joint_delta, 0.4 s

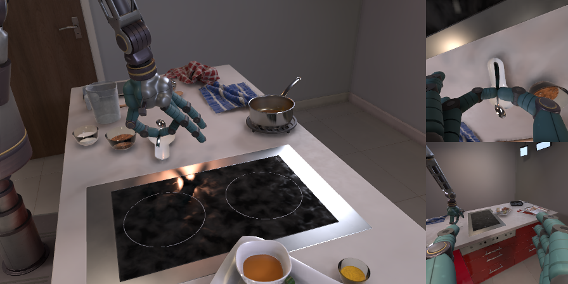R joints 16 34 0 121 75 67 -63, 616 6 380, 21 97 -13, 97 -22 -7, 202, tips 0 -119 232, 37 116 235, 0 116 235, -37 116 235. L joints 41 28 -26 118 -25 20 42, 228 706 60, -16 9 -98, -17 -98 -6, 0, tips 0 16 207, 37 -142 223, 0 -11 210, -37 -141 223. Torso joints 248. Camera 1324 769 633, -87 9 -49, 13 99 -6

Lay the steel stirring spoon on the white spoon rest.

R500500500500501499500500 L505502499501500495499500t500499499i500500500m500502498r500499500
